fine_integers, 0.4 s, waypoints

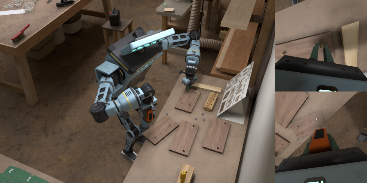R 403 -270 1017, 0 0 -100, -26 -96 0, 42. L 377 278 828, 0 0 -100, 25 97 0, 17. Base. Camera 1158 -1180 2312, -50 54 -68, 77 64 -5
40330,-27029,101706,31100,-4174,8,4183,37740,27808,82799,3932,31140,13,1722,0,0,0

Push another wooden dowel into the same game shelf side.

40299,-27008,101801,31099,-4174,11,3185,37743,27790,84440,3934,31127,14,1722,8,1,0
